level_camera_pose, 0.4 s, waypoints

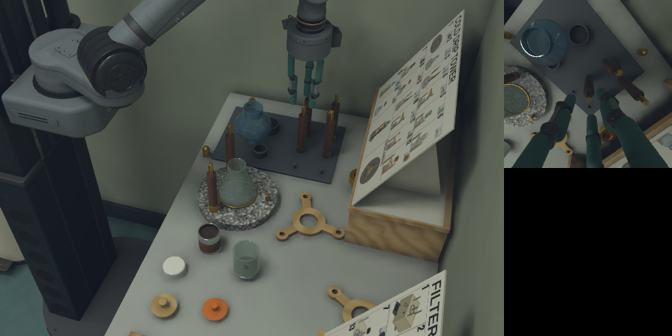R 128 901 1122, 0 100 0, 30 0 95, 38. Camera 1852, 0 72 70, 100 0 0
R532725530500600500530500595038

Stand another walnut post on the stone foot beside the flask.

R532754530500600500530500595038
